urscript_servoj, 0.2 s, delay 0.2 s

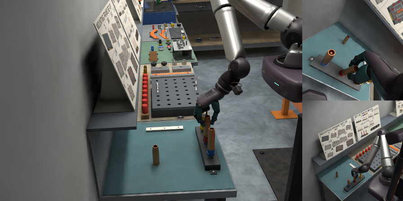R joints 42 65 50 140 34 -60 -56, 390 41 125, -1 -1 -100, 100 -7 -1, 18, tips 15 29 124, 23 62 126, 6 62 125, -10 43 56, -22 41 51. Torso joints 877. Base. Camera 650 1075 753, -5 -89 -45, -100 8 -6
servoj([0.7399, 1.1259, 0.8768, 2.4430, 0.5953, -1.0470, -0.9703])
rq_move(208)
set_thumb([0.015, 0.029, 0.124])
set_index([0.023, 0.062, 0.126])
set_middle([0.006, 0.062, 0.125])
set_ring([-0.010, 0.043, 0.056])
set_little([-0.022, 0.041, 0.051])
set_torso([0.877])
set_base([0.000, 0.000, 0.0000])

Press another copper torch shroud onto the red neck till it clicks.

servoj([0.7319, 1.1446, 0.8624, 2.4360, 0.5800, -1.0558, -0.9653])
rq_move(251)
set_thumb([0.019, 0.060, 0.112])
set_index([0.020, 0.043, 0.119])
set_middle([0.006, 0.050, 0.120])
set_ring([-0.010, 0.043, 0.057])
set_little([-0.021, 0.041, 0.051])
set_base([0.000, 0.000, -0.0002])
